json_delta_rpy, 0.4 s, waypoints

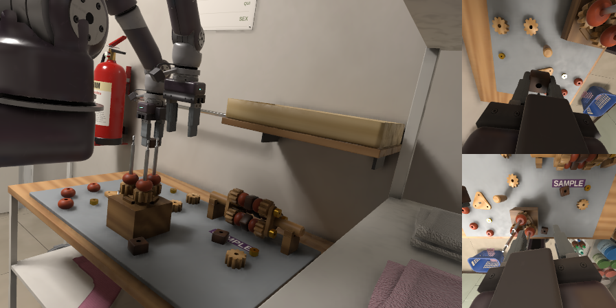R 437 -41 301, 8 2 -100, 19 -98 -1, 56. L 506 164 222, 1 1 -100, -100 -3 -1, 36. Base. Camera -109 -621 405, 78 59 -19, 62 -77 14

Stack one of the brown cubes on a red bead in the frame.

{"right": {"position": {"x": 65.0, "y": -91.6, "z": -103.2}, "rotation": {"roll": 0.0, "pitch": -3.2, "yaw": 6.8}}, "left": {"position": {"x": -77.7, "y": -101.5, "z": 81.5}, "rotation": {"roll": -0.5, "pitch": 0.7, "yaw": -0.7}, "grip": 0.35}, "base": {"forward": -0.1, "left": 0.0, "turn_left": 0.0}}
